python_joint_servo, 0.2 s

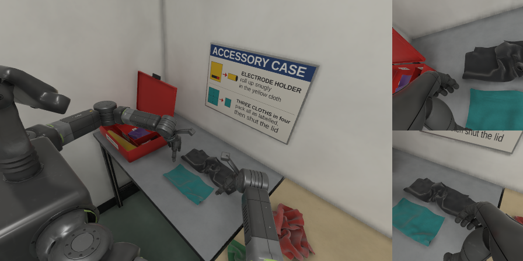R joints 83 69 -76 106 94 -56 40, 485 -242 982, -18 48 -86, 98 11 -14, 60, tips 15 9 125, 21 84 125, 4 84 125, -13 85 122, -27 87 110. L joints 89 21 -86 93 58 -99 105, 525 63 936, -10 -12 -99, -81 -57 15, 80, tips 15 1 124, 21 -94 125, 4 -94 125, -13 -94 122, -28 -96 107. Torso joints 276. Base. Camera 32 -470 1559, 64 54 -55, 67 -74 5
right.servo_j([1.442, 1.200, -1.332, 1.842, 1.645, -0.972, 0.696])
right.gripper.move(0.060)
right.move_thumb(0.015, 0.009, 0.125)
right.move_index(0.021, 0.084, 0.125)
right.move_middle(0.004, 0.084, 0.125)
right.move_ring(-0.013, 0.085, 0.122)
right.move_little(-0.027, 0.087, 0.110)
left.servo_j([1.547, 0.366, -1.500, 1.629, 1.012, -1.722, 1.838])
left.gripper.move(0.080)
left.move_thumb(0.015, 0.001, 0.124)
left.move_index(0.021, -0.094, 0.125)
left.move_middle(0.004, -0.094, 0.125)
left.move_ring(-0.013, -0.094, 0.122)
left.move_little(-0.028, -0.096, 0.107)
torso.move(0.276)
base.move(0.000, 0.000, 0.000)

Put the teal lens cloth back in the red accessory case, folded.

right.move_thumb(0.015, 0.010, 0.125)
right.move_middle(0.004, 0.085, 0.125)
left.servo_j([1.539, 0.286, -1.504, 1.561, 1.005, -1.796, 1.950])
left.gripper.move(0.079)
left.move_ring(-0.013, -0.095, 0.122)
left.move_little(-0.028, -0.095, 0.107)
